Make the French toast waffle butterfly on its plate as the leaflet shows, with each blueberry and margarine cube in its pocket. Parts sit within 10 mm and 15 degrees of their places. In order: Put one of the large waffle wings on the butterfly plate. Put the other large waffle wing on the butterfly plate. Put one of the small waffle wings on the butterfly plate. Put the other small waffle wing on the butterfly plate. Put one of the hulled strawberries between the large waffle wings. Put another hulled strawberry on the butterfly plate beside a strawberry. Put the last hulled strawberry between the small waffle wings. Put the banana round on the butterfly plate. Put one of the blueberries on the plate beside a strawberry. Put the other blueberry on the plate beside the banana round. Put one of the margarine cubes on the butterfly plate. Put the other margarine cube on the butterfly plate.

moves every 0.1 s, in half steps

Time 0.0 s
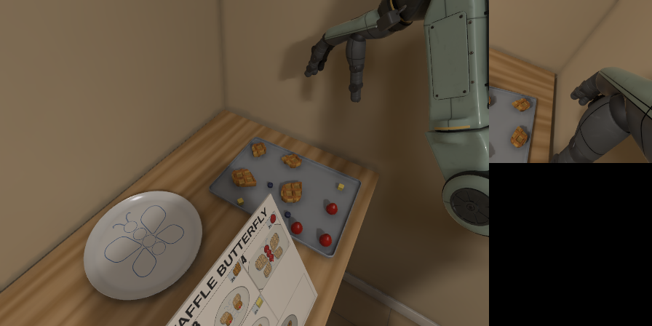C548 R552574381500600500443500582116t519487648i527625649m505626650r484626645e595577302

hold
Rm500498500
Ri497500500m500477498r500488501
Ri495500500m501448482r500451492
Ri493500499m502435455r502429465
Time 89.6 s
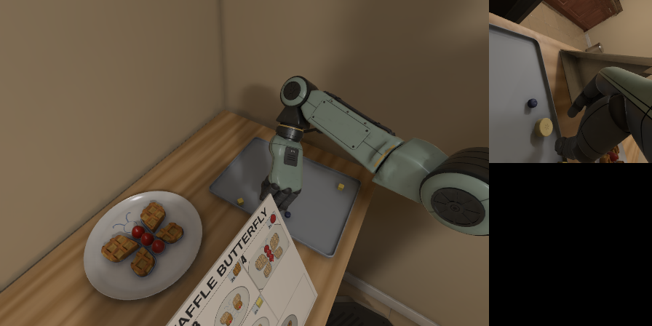C548 R518632338464593497508500400023t519527649i520586650m508552589r487549579e580569300

R506508500
R513524502
R514536500
R510540502
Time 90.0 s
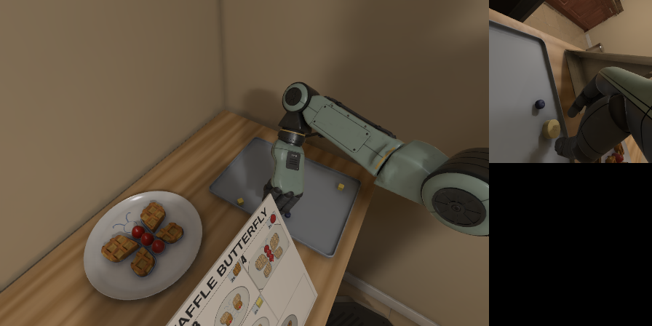C548 R520637338464593497508500400023t519527649i520586650m508552589r487549579e580569300

R504536502
R501528501
R501516499
R500506500
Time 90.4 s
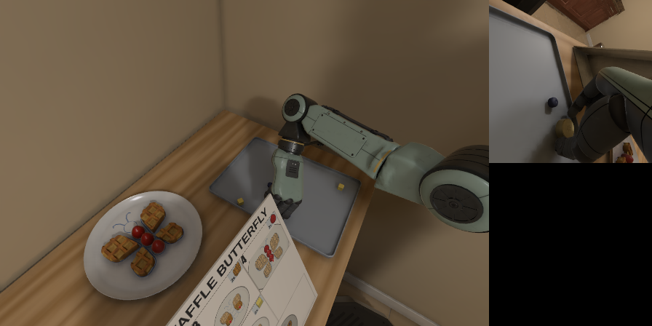C548 R520643338464593497508500400023t519527649i520586650m508552589r487549579e580569301

hold
hold
Rt500504500i500497500
Rt501507500i501493500
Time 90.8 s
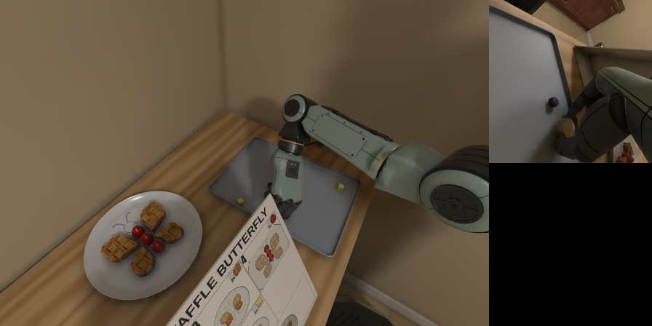C548 R520643338464593497508500400021t519528649i520584650m508552589r487549579e580569301

hold
Rt500506500i501493500
Rt500505500i501493500
Rt500502499i500496499
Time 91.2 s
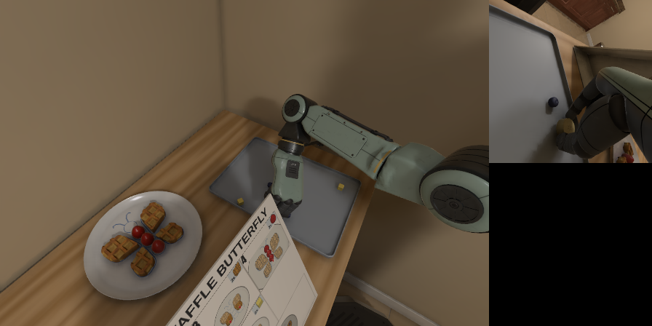C548 R520643338464593497508500400013t519533649i521578651m508552589r487549579e580569301

R500498500t500503498i500496498m500500497r500500498
R500482500t500504498m500500496r500500496
R497464500500502500500
R486450500500506500500m500500496r500500497
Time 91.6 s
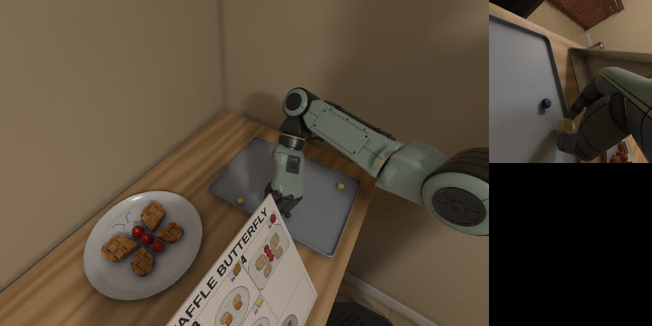C548 R520637338464593498507500400013t519533648i520578650m508552586r487549576e580569300

R467444500500510500500
R433452502499518499500r500501498
R405466504499522499500
R389476505499526501500
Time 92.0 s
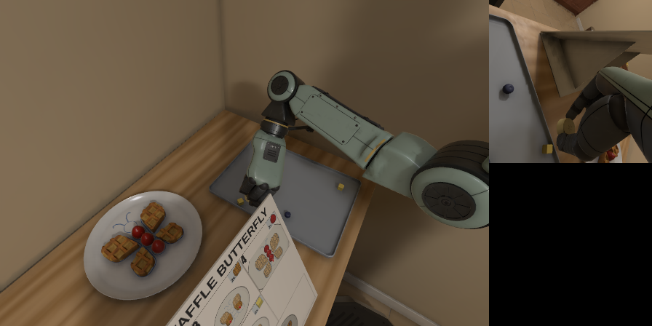C548 R503628339465594503492500400013t519533648i520578650m508552583r487550574e576568302

R384484505500532503500
R382488504500536503500
R382490504500538503500
R382492504500542503500
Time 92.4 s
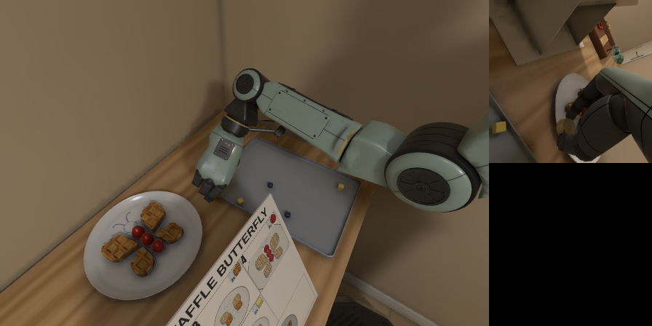C548 R477626341468594512465500406013t519533648i520578650m508552583r487550573e565563305

R381494502501544504500
R380496498503546503500
R381496494503550503500
R383496487501552504500
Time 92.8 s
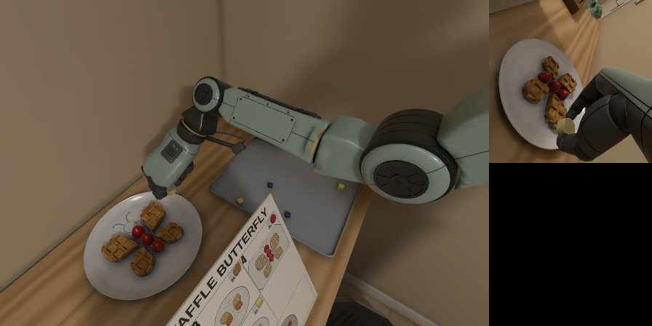C548 R451625341474594524434501425013t519533648i520578650m508552583r487550573e553558305

R385498480501554504500
R395502467503550503500
R409504456503546503500
R426514454503542503500
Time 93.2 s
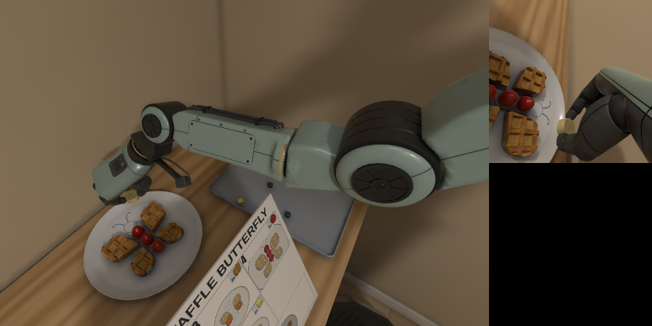C548 R429626334485594532411501455013t519534648i520578650m508552583r487550573e541552300

R443526457503538503500
R463530469500532503500
R482528484500522503500
R496520496501512501500
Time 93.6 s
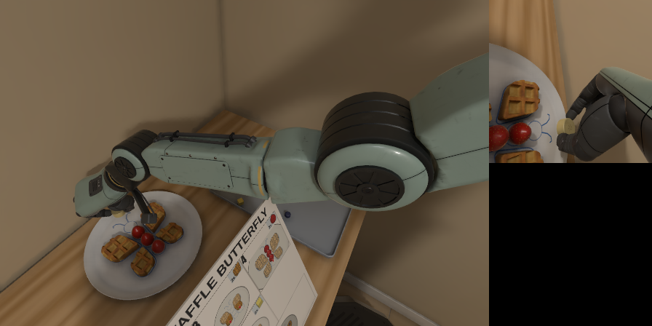C548 R423632328492594534403500475013t519534648i520578650m508552583r487550573e532546295

R500510500t501503500m500500499
hold
R501500499501500501500
hold
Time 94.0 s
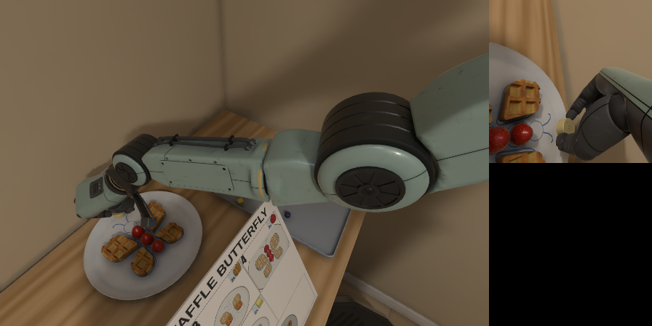C548 R423632328491593535403500476013t520533649i520578650m508552582r487550573e532546294

hold
hold
hold
R500500503
hold
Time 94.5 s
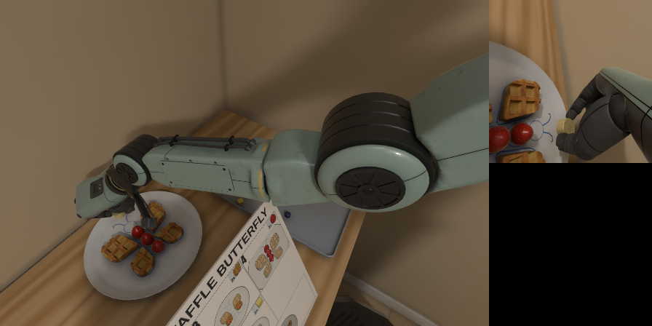C548 R423633329491593535403500476013t520533649i520578650m508552582r487550573e532546294

hold
hold
R510512490
R519524482
R517534484
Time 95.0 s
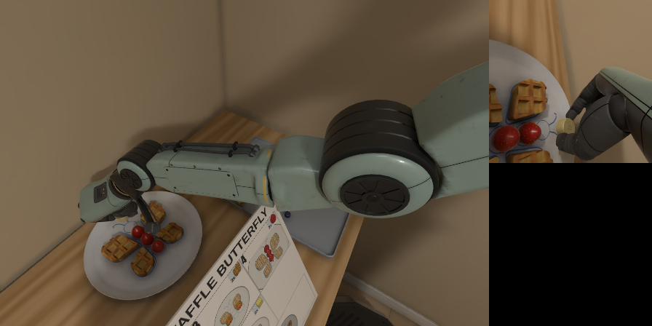C548 R424635327491593535403500475013t520533649i520578650m508552582r487550573e534548293

R510536490
R503532494
R501524499
R500512500
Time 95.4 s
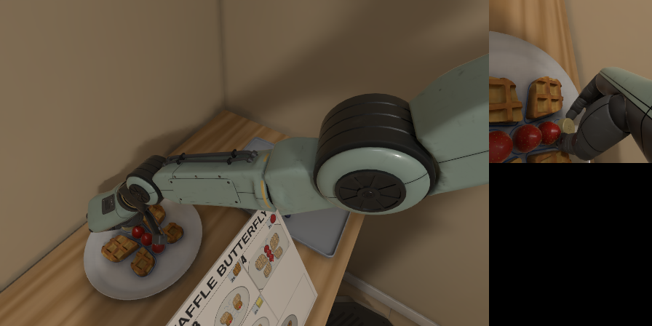C548 R426642325491593535403500476013t520533649i520578650m508552582r487550573e531545294

hold
hold
hold
hold
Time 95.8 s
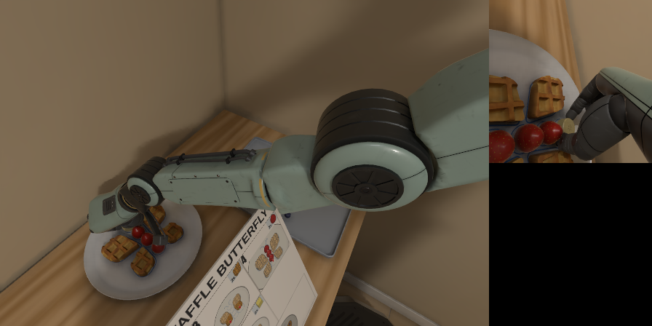C548 R426643325491593535403500476013t520533649i520578650m508552582r487550573e530545294

R500500500499502499500
Rt500502500i500499500
Rt501500500i500499500
Rt500499500i500501500
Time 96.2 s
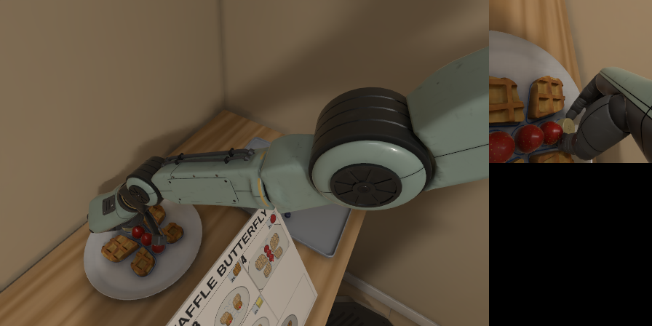C548 R426643325492593535403500476014t520533649i520579650m508552582r487550573e530544294

hold
Rt500499500i500501500
Rt500499500i500502500
Rt500498500
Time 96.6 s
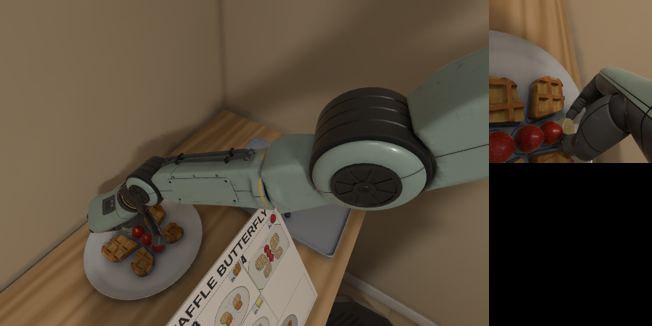C548 R426643325492593535403500476016t520532649i521580650m508552582r487550573e530544294

Rm500500501r500500501
Ri500501500m500500503r500499503
Rr500499504
Rm500500503
Rm500500503
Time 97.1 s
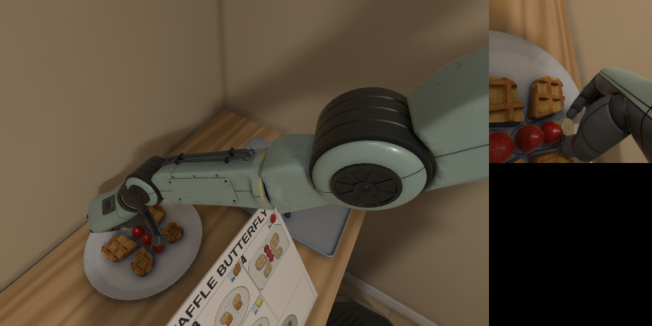C548 R426643325492593535403500476018t520530649i521582650m508552585r487549577e530544294

R500490500i499500500
R500474500
R501458501500496500500i499501500m500500501r500500501
R503444503501492501500m500500502r500500502
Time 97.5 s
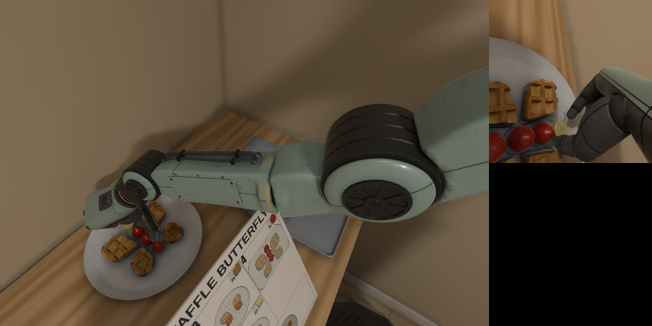C548 R426637325491593535403500475018t520530649i520582650m508552587r487549578e535549293

R506436503503490500500
R513430507503486500500
R519424515504482502500t499500500
R537428531504482502500
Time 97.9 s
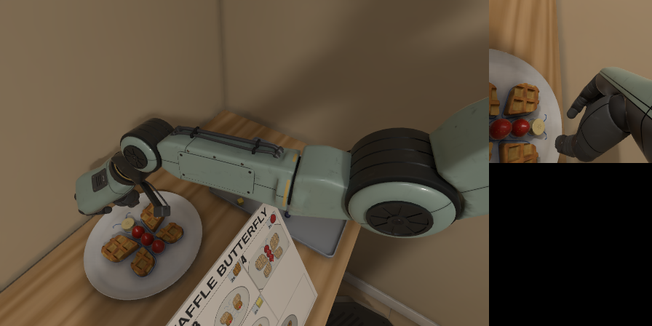C548 R428624326487592536406500467019t520530649i520583650m508552589r487549579e543556292

R559436548503484500500
R579460557503484500500
R590490561504484502500
R600510551504484502500
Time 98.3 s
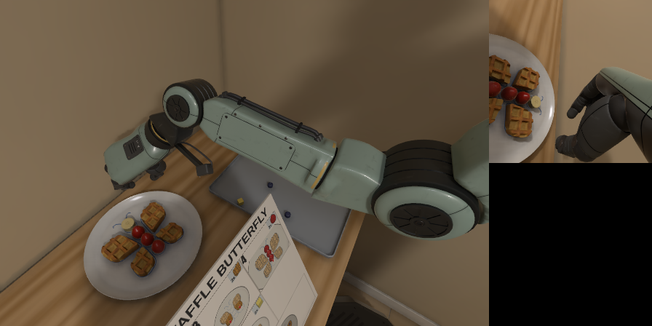C548 R442612337481591537411500454019t519530649i520583650m508552589r487549579e556563295

R609516534503482500500
R613518517503480500500
R613520509503478500500
R613522500503478500500
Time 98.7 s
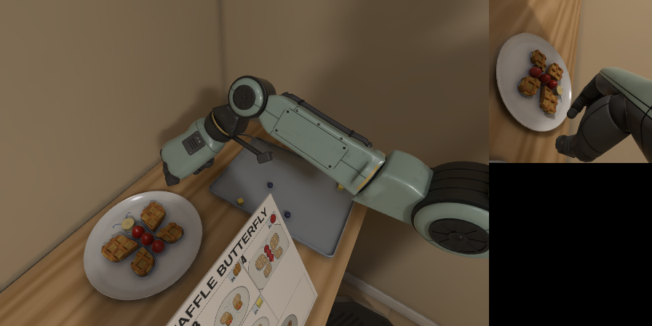C548 R466615343473589536419499442019t519530649i520583650m508552589r487549579e573570292

R613524495503478500500
R615526491503476500500
R614526486503476500500
R612526485501476501500
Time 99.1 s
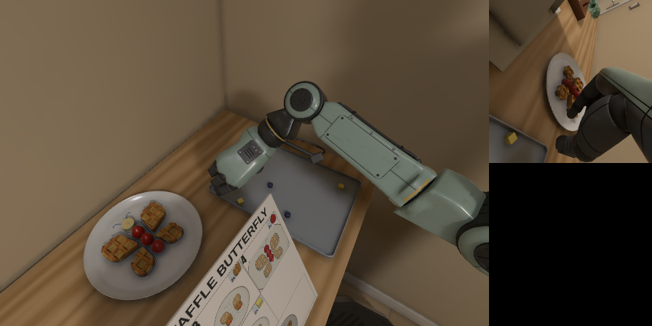C548 R494620340464588532432500426019t519530649i520583650m508552589r487549579e588574283

R611528483501476501500
R607530485503478500500
R602530486503478500500
R591530488501480501500
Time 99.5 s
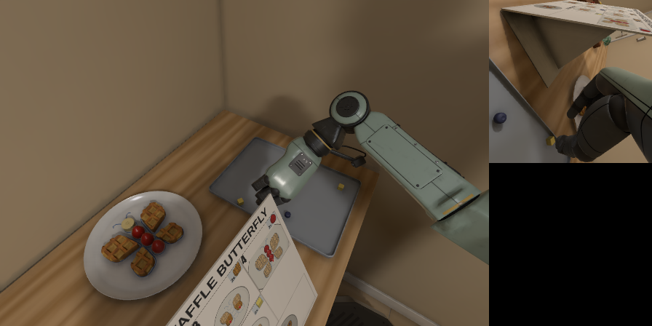C548 R514624337457586528445500417019t519530649i520583650m508552589r487549579e597575275

R575530489501484501500
R555530492500488500500
R534530495500492500500
R517522498500494497500
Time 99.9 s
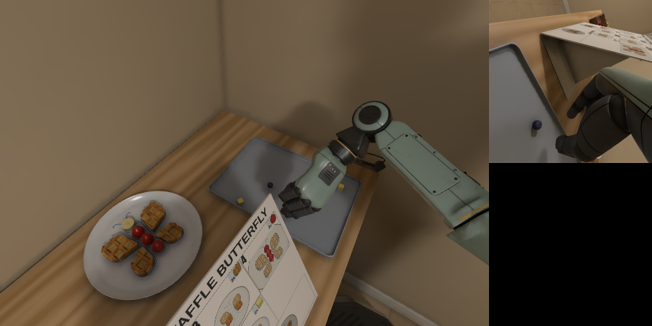C548 R530631334452584523456499410019t519530649i520583650m508552589r487549579e599575271

R506510500
hold
hold
R501516499t500502500i500499500
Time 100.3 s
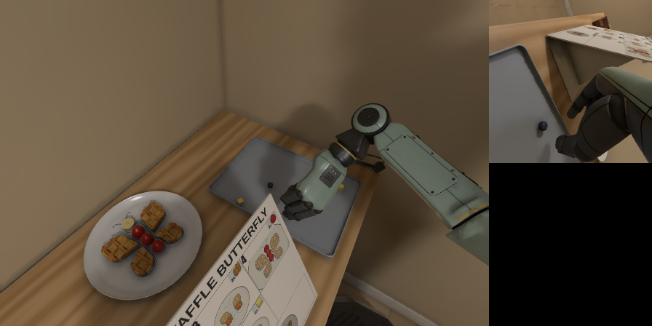C548 R530633334453585523457500410019t519530649i520583650m508552589r487549579e599575271

R503534500t500505500i500496500
R503540500t501505499i501496499
R500538500t501515496i502486496m500500498r500500498
R500532500t500501500i500498500m500500501r500500501
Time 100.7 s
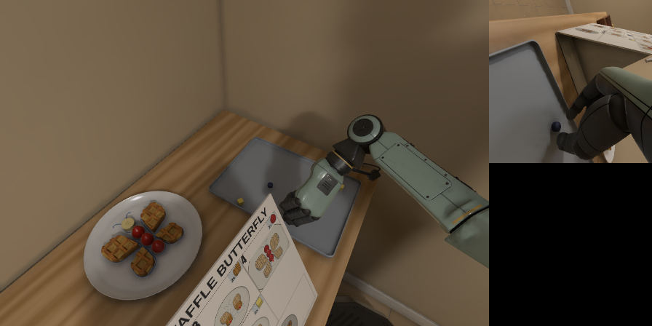C548 R531641334453585522457500410009t520537648i521577649m508552589r487549579e599575272

R500522500t500505499i500495499m499500500r500500499
R501510499t501511497i502490497m500500497r500500497
Rt500496501i500502501m500501501r500500501
R500500500i499506502
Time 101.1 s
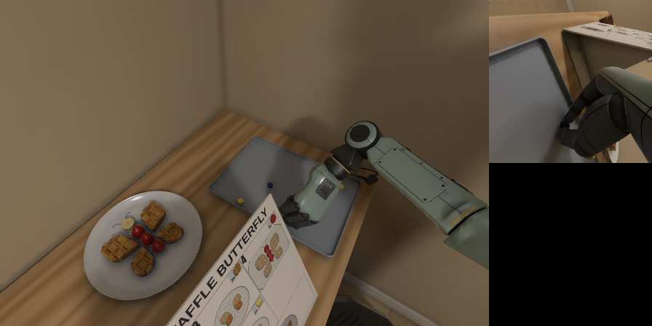C548 R531644334453585523457500410001t520542647i522572648m508552587r487549577e599575273

Rt499490502i498507502
Rt500495501
Rt500502500i500500501
Rt500507500i500496500
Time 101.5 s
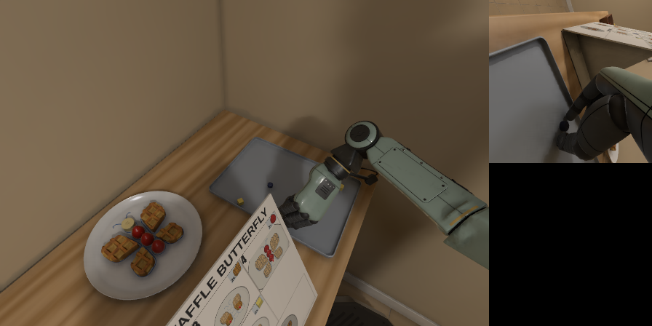C548 R531644334453585523457500410013t519534649i520578650m508553590r487549580e599575273

Ri501495500
R500502500t500505500i501493500
Rt500504500
Rt500504500i501494500
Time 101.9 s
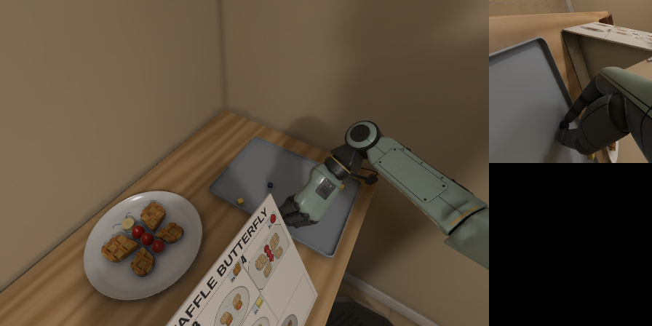C548 R531644334453585523457500410004t520541649i521574651m508553590r487549580e599575273

Rt500504500i501492499
Rt500502499i501495498m500500499r500500499
R500500503t500503499i501493498m500500497r500500497
R501486501t501504498i501495498m500499496r500500496
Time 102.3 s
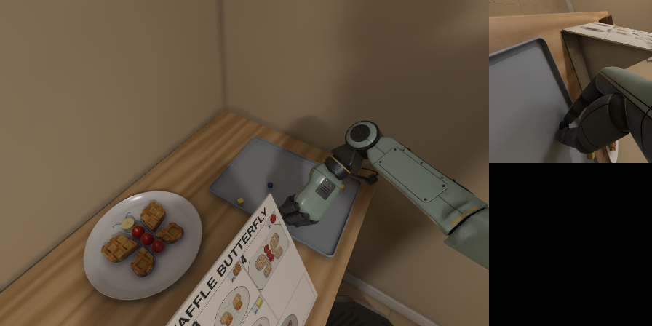C548 R531643334453585523457500410002t519541649i521571650m508553589r487549579e599575273

R499464501m500500496
R493446501500502500500m500500496r500500497
R480436505500504500500
R451442516500504500500m500500498r500501497
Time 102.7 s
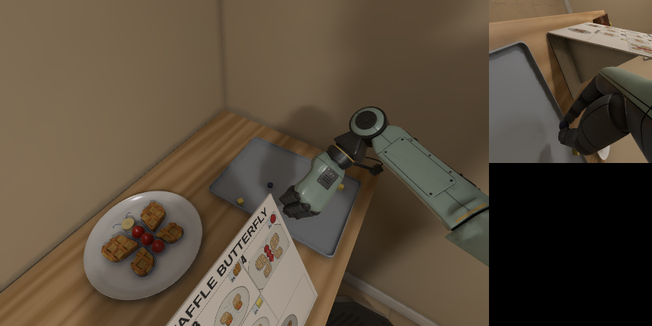C548 R530634334453585523456500410002t520541648i521571650m508553584r487549575e599575272

R424454528500504500500
R407470533499504501500
R400484534500504503500
R397492531500504503500
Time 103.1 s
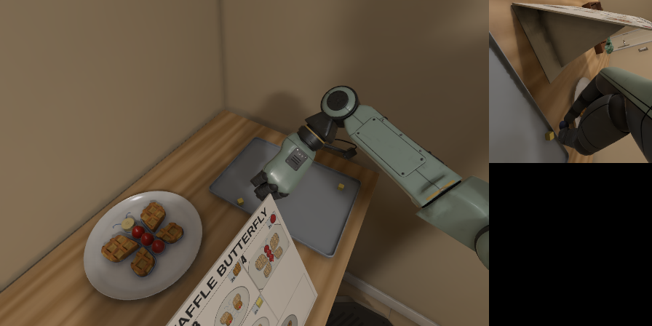C548 R510625341454585525452500412002t520541648i521571650m508553583r487550573e592574283

R397496525500504503500
R396496518500504503500
R394498513501504501500
R394500504
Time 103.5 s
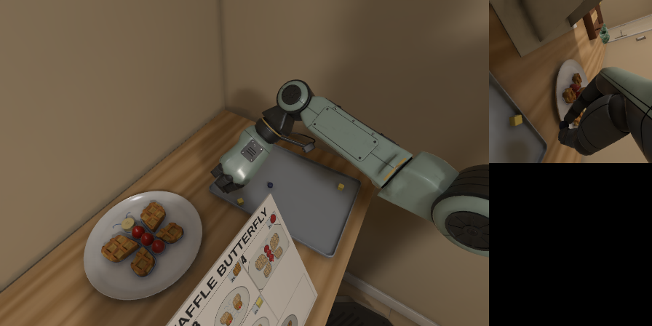C548 R486625346455585527450500414002t520541648i521571650m508553583r487550573e580571294

R394500493500502503500
R396502483
R396502477
R400502473
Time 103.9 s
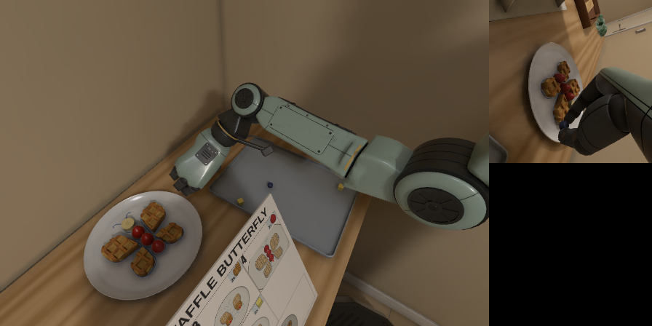C548 R463625343455585527449500414002t520541648i521571650m508553583r487550573e565565301

R405506472
R417508474501502501500
R431508477
R451512483500502500500
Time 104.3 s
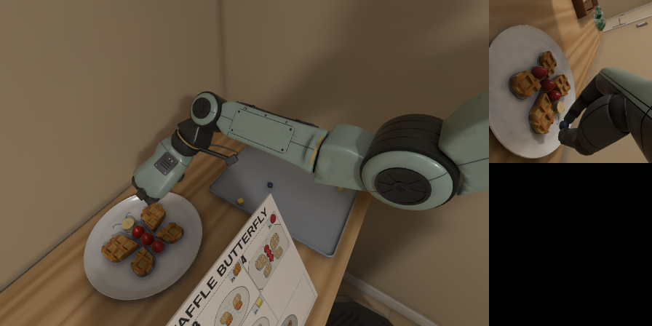C548 R445626338455585528448500415002t520541648i521571650m508553583r487550573e552557303

R469516491
R486512497
hold
hold
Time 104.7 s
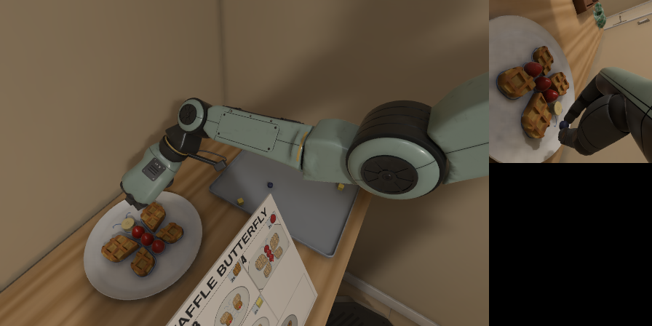C548 R439629336455585528447500415002t520541648i521571650m508553583r487550573e547554304

hold
hold
R503516497
R504530496
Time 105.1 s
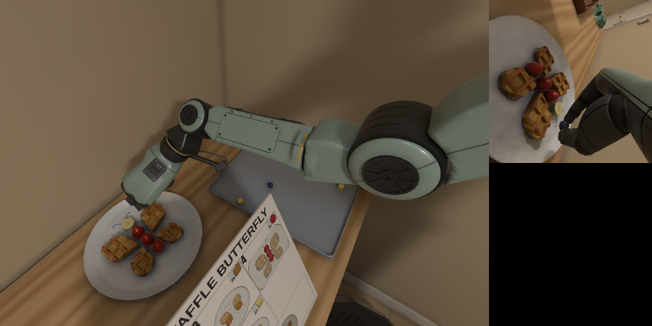C548 R440630336455585528447500415002t520541648i521571650m508553583r487550573e547554304

R503536497500502500500
R501534499
R501528499
R501520499
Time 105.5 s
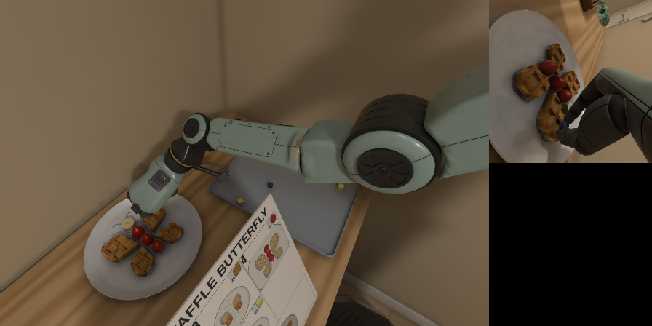C548 R440637336455585528446500416002t520541648i521571650m508553583r487550573e545553306

hold
hold
R500500500
hold
